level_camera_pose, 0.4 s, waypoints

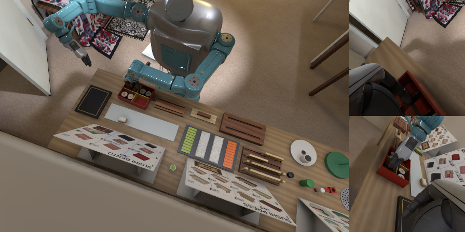R -435 832 654, 0 100 0, 72 0 -69, 16, tips 15 25 125, 15 68 125, 7 43 74. L -178 924 567, 22 97 -10, 88 -24 -40, 14, tips 15 -26 124, 15 -68 125, 7 -44 71. Base. Camera 969, 6 92 38, 100 -7 0
R391708414500600500572500431016t500500500i500500500m500500500 L455731392522597490588476460014t500500500i500500500m500500500 B500500500

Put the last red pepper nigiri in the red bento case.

R391708414500600500572500431015t500501500i500499500 L458723390522597490589476460015i500499500m500500501
